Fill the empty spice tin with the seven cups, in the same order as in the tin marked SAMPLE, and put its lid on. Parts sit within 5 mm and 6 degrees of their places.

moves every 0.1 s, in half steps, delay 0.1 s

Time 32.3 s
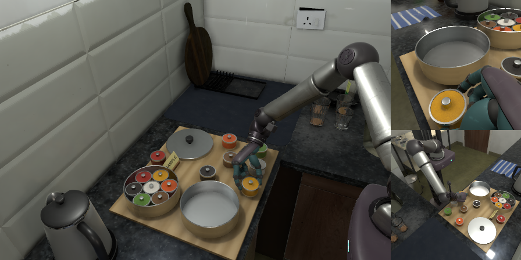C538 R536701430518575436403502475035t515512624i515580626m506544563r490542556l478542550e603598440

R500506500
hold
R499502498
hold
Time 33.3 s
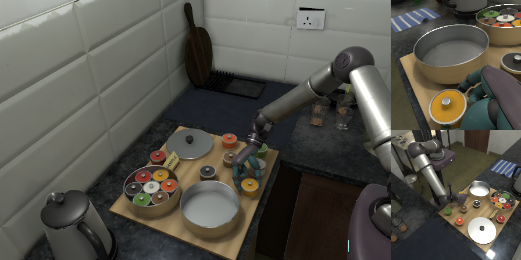C538 R535702430519572434403502475035t514512624i515580626m506544563r490543556l478542550e601601441

Rt500495500i500504500
Rt500490500i500511500m500499504r500499502l500499501
Rt500492500i500510500m500499507r500499506l500498505
Rt501496500i501506500m500499507l500498504
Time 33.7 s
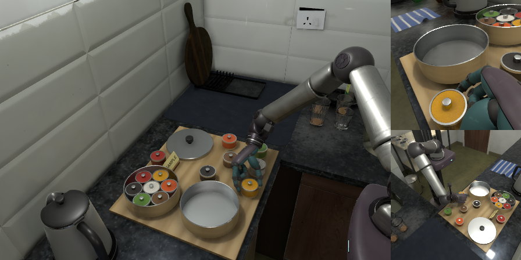C538 R536702430519573434403502475043t514506624i515585626m506544564r490541557l478542551e601601441

R501498497m500500506l501499506
Rm500500504r500500502l501499504
R500496500m500500503r500500502l501499504
R501494502r500500502l500500502
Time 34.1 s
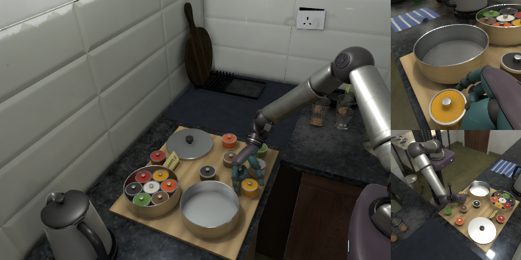C538 R536702430519573434403502475050t515502624i516592626m506543572r490541562l479539557e601601441

R500490504r500500502
R499484507r500500502l500500501
R497478511
R497476508504498503500
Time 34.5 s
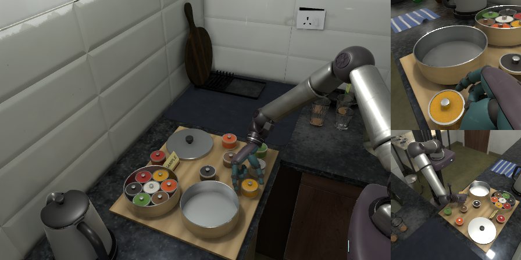C538 R535701431519572434403502475050t515502624i516592626m506543574r490541565l479539559e601601441

R497478504509496504500
R500480500517494507500
R501480497523492508500
R501480497526492511500
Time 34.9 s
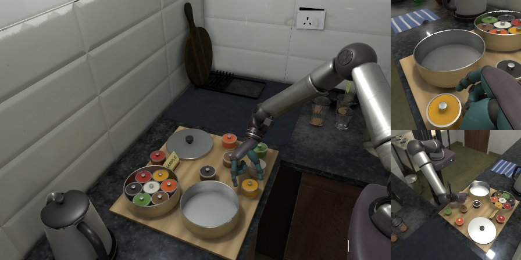C538 R535698432518575436403502474050t515502624i516592626m506543574r490541566l479539560e602597440

R503478496529490512500
R503476496533488515500
R502472495535488515500
R502472490538486516500
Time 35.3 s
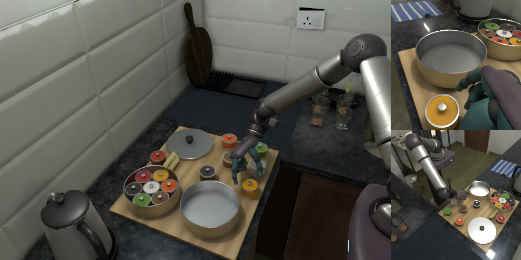C538 R535695433516586451405500469050t515502624i516592626m506543574r490541566l479539560e604590436

R505472488538486516500
R506474486537486514500
R507478483534488514500
R506482481532490513500
